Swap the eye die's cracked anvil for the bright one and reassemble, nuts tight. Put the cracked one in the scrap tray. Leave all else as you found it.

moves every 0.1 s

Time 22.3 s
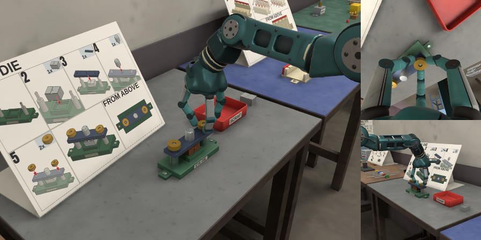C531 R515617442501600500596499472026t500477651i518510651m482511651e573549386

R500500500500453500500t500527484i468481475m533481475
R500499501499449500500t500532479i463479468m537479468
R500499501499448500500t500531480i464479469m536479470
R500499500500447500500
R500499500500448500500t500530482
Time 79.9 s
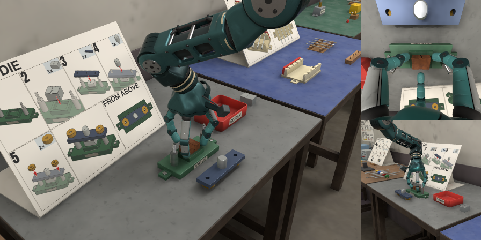C531 R505625432500600500406500466056t500464653i531518652m469518652e538532399

Rt500509500i493496500m507496500
Rt500513500i490494500m510494500
Rt500513500i490494500m510494500
Rt500500499i501500500m510494500
Rt500505498i497498499m505497500
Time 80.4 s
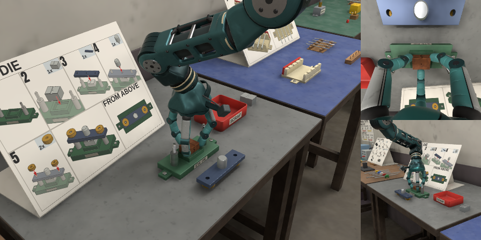C531 R505625432500600500406500466039t500470654i528516654m481511652e538532399

Rt500510496i489494495m505497497
Rt500517494i482489492m510494493
Rt500520493i477487490m514492491
R500498500
R500496500m511493494
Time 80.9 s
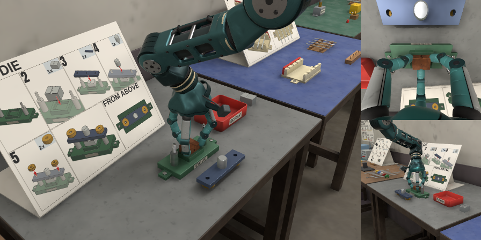C531 R505624432500600500406500466035t500472653i526515653m484509650e538532399

R499493500t500518493i480488491m509495495
R499490500t500519492i478487490m511494494
R499484500503500503500
R501478500506501506500t500514495i484491494m505497498
R502470502507503509500t500515494i483490493m506497497
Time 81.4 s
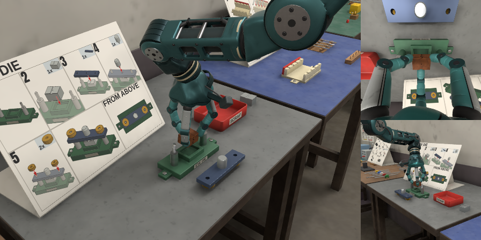C531 R505616432494600506406496467035t500472653i527515653m483510650e546539394

R501467505508506511500t500517494i480489492m508496496
R500475510507510511500t500518492i478487490m511494494
R498486515505514510500t500519492
R496492518502516509500
R496494519501517508500
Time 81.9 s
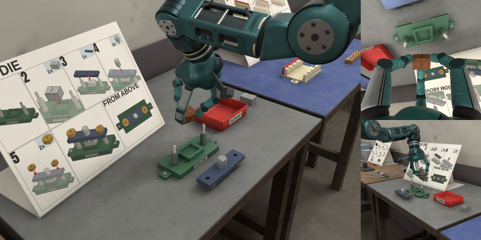C531 R504606440479596518403481488035t500472653i527515653m484509650e555544391

R496495519500517507500
R497495519499517507500
R498494518498517506500
R498494518497517505500
R498494518497517504500
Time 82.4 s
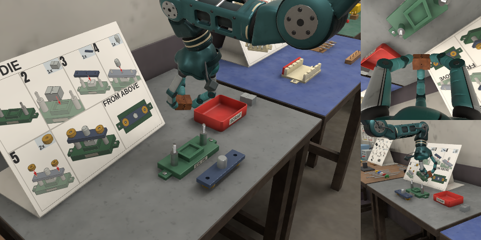C531 R502604450475594523407470521035t500472653i527515653m484509650e552540399

R498494518496517504500
R498494517496517504500m510495495
R499494516496518504500
R500494516496518504500
R500495516496517504500
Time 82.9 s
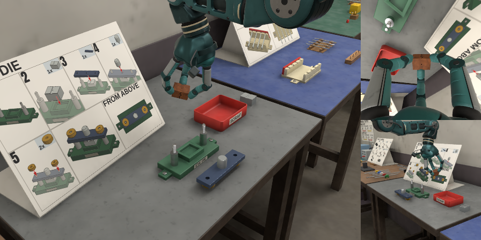C531 R501601459476594524422467552035t500472653i527515653m484509650e549535408

R500495515496517504500
R500494514497517504500
R501494514497517504500i477487489m510496496
R502495513496518504500
R502494513496518504500
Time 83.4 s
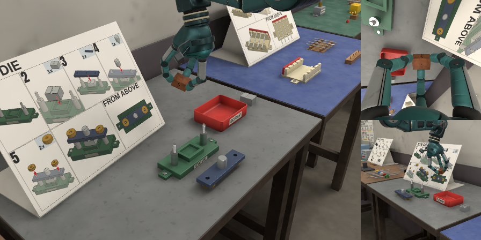C531 R502598467478594526446466577035t500472653i526515653m484509650e548530415

R503494512496517505500
R503495511497517505500m510496495
R504495511497517504500m510496495
R504495510496517504500m510496495
R505495510496517505500m510496496
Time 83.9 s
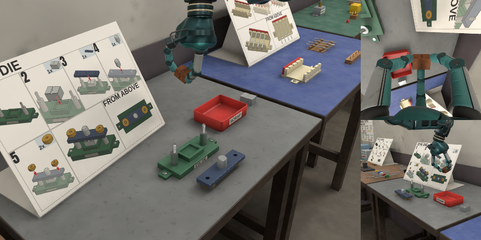C531 R504596473479594526477469592035t500472653i526515653m484509650e550528421

R506495509497517505500t500519492m510496496
R506495508497518504500m510496496
R507495506496517504500m510496496
R507495506496517504500m510496496
R507495506495517504500m510496495
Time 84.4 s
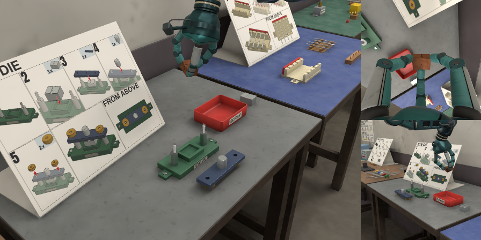C531 R507594477480594526511475596035t500472653i526515653m484509651e554528423

R508495506495517503500m510496495
R508495505495517503500m510496495
R509496504495518502500m510497496
R509496504495518502500m510497496
R509496503494517502500m510497496
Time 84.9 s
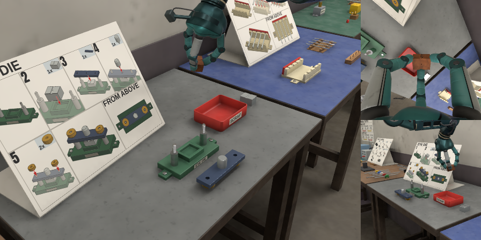C531 R512592480484596523543486589035t500472653i526515653m484509651e558529424

R509496503494517501500m510497496
R510496503495517501500m510497496
R511496502495517501500m510497496
R511495501494517500500m510497496
R511495502493517499500m510497496
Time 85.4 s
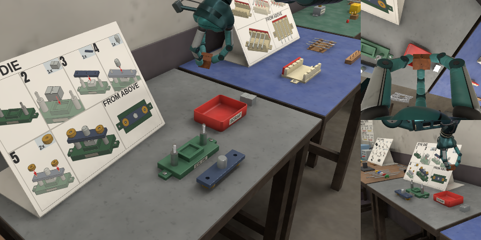C531 R518590481490598516570496572035t500472653i526515653m484509651e562531424

R511496501493517499500m510497496
R511496501494517499500m510497496
R511496501494517498500m510497496
R511496501493517497500m510497496
R510496501493516497500m510497496
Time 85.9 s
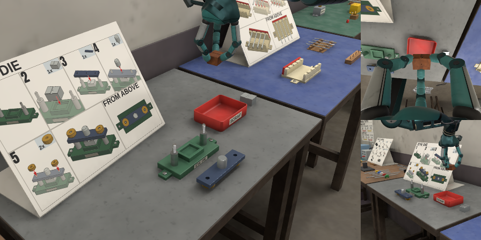C531 R524588481497600505589500546035t500472653i526515653m484509651e565531425

R509496501495513498500m510497496
R507497501497510498500m510497496
R503498500498506499500i477487488m510497496
R501499499m510498496
Rm510498496
Ri477487489m510498496
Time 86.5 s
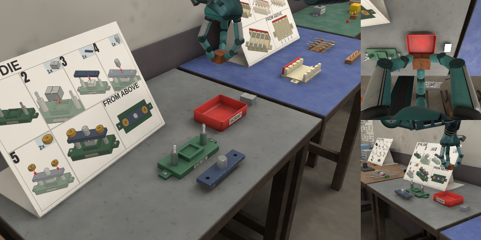C531 R526587481500600500594500534035t500472653i526515652m484510651e566531425

Rm510498496
Rm510498496
Rm510498496
Rm510498496
R500500500m510498496
R500504500m510498496e499503501
R500510500m510498496e499511501
R500517500m510498496e499518500
R500523500m510498496e500520500
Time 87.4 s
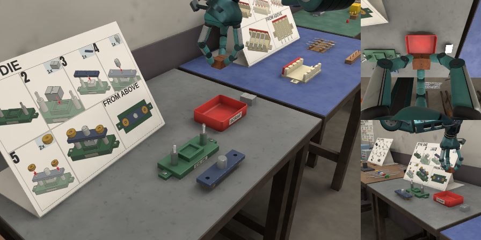C531 R526592481500600500594500534035t500472653i526515652m484510651e566535425

R500523500m510498496e500519500
R500520500m510498496e499519500
R500518500m510498496e499519500
R500518500m510498496e499519500
R500518500m510498496e500519500
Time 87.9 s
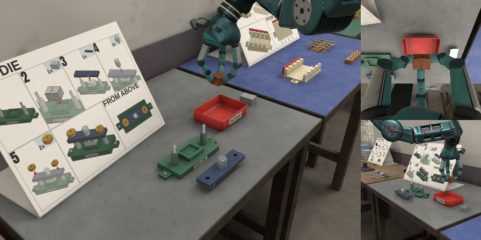C531 R526604481500600500594500534035t500472653i526515652m484510651e566545425

R500518500m510498496e500520500
R500518500m510498496e500520500
R500517500m510498496e500520500
R500511500m510498496e500519500
R500504499m510498496
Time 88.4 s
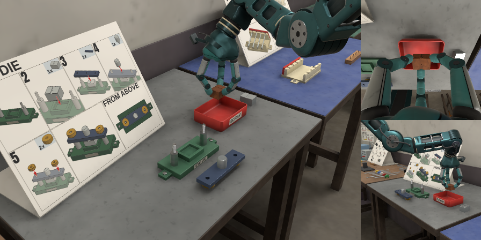C531 R526613481500600500594500534035t500472653i526515652m484510651e566556425

Rm510498496
Ri476487488m510498496
Ri476487488m510498496
Rt500520492i476487488m510498496
R501502500m510498496
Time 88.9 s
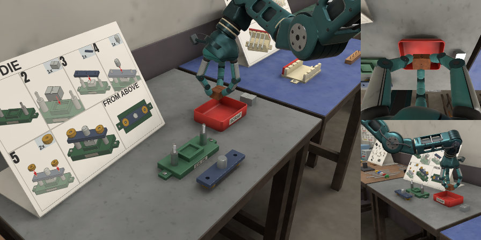C531 R526614481500600500594500534035t500472653i526515652m484510651e566557425

R501511500m510498496
R501522500m510498496
R500529500m510498496
R500530500i476487488m510498496
R500522500i476487488m510498496
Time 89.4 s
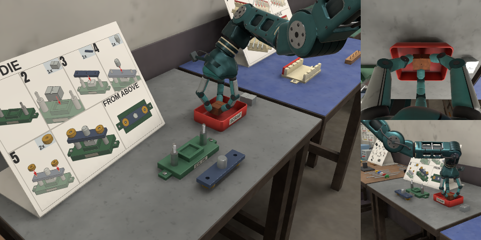C531 R527627481500600500594500534035t500472653i526515652m484510651e565556426

R500513500i476487488m510498496
R500505500i476487488m510498496
Ri476487488m510498496
R501501500500501499500i476487488m510498496
Ri476487488m510498496
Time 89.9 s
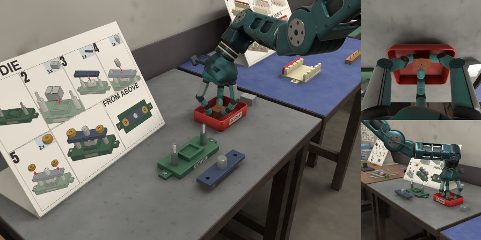C531 R527629481500600500594500533034t500472653i526515652m484509651e565555427

R500501500500500500500i476487488m510498496
Ri476487488m510498496
Ri476487488m510498496
R500502500t500514495i483491493m507499498
Rt500504499i495497499m502500500
Rt500499500i501500500m499500500
R500501500t500499500m499501500
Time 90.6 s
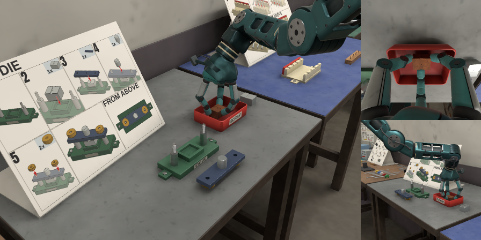C531 R527629481500600500594500534037t500471653i528516653m483510651e565555427

Rt500498500i501501500m498501500
R500498500t500498500i501501500m498501500
R500494500t500494499i505503499m492505500
R500485500500499500500t500491499i509505499m487508501
R502476501500500500500t500493499i507504500m488507501
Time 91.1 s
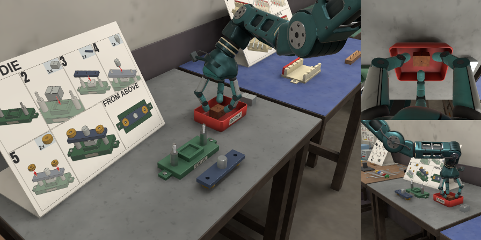C531 R527624481500600500594500534055t500463653i534520652m473515652e565556426

R510469508500505500500t500497500i502501500m491505501
R519469516500510500500i498499500
R527477525499515500500
R533486530499517500500i498499500
R535489531500518500500
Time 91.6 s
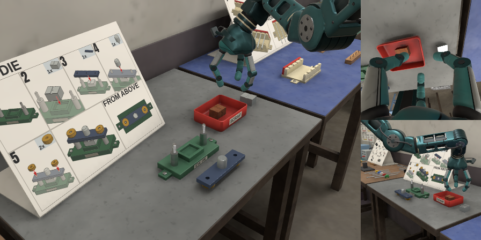C531 R540612493500600500599501511060t500462653i534519652m467519652e571554430

R533490528500517499500
R527491523500514499500
R520494517501511500500
R510497509
R503499503
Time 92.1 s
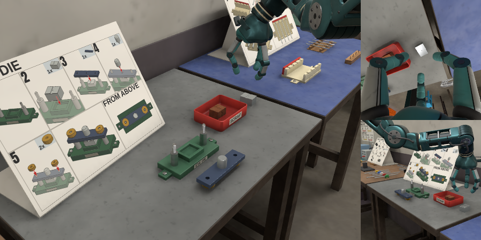C531 R551609502500600500600500491060t500462653i533519652m467519652e577550435

hold
hold
R499501500
R499506500e499506500
R500513500e500514500
R500519499e500519500
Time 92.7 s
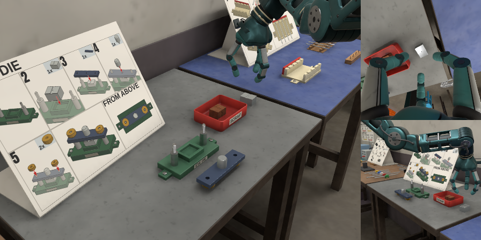C531 R551612502500600500600500491060t500462653i533519652m467519652e577553435

R500519500e500519500
R500514500e500515501
Re500507501
hold
hold
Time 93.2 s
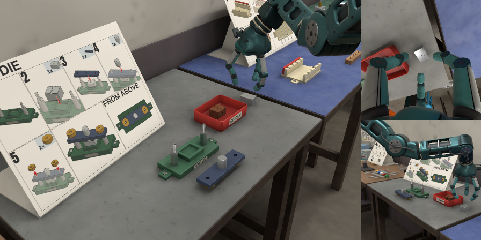C531 R551617502500600500600500491060t500462653i533519652m467519652e577559435

hold
R502510501500501500500
R503519503
R503524503
R502524502
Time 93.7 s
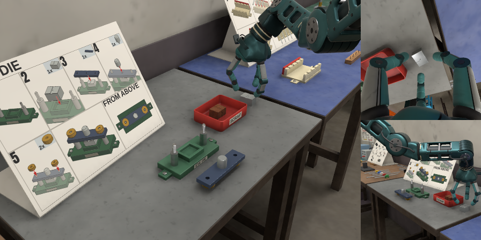C531 R552624503500600500600500491060t500462653i533519652m467519652e577558436

R501518501
R500511500
R500506499
R500502500
hold
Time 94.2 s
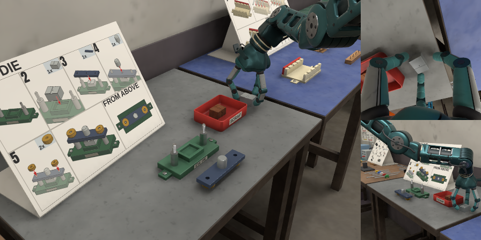C531 R552630503500600500600500491060t500462653i533519652m467519652e577556438

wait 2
Rt500506500i496497500m505497500
Rt500512500i491495500m509495500
Rt500513500i490494500m510494500
Rt500513500i490494500m510494500
Rt500499499i490494500m500500499
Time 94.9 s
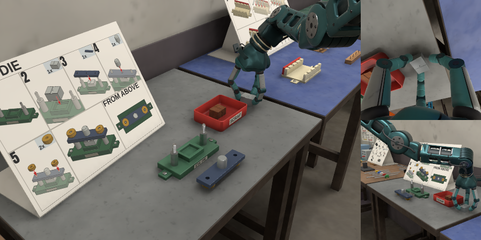C531 R552630503500600500600500491042t500471654i524514652m473516653e577556438

Ri490494500m500500499
R501495500t500511496i495497497m511494496
R500484500t500519494i490494493m519489493
R499470500t500521493i489493491m521488491
R498457498t500516495i494496496m519489492
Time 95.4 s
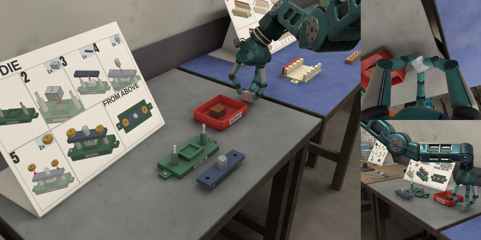C531 R552623503500600500600500491032t500473653i512507648m473516653e577558436

R492456488500497500500t500516494m522487490
R483468472499493500500t500517493i494497497m524486489
R475483461499490500500t500519492i492496496m526485488
R470493456499488500500m526485487
R469499454499487500500t500520492m525485488
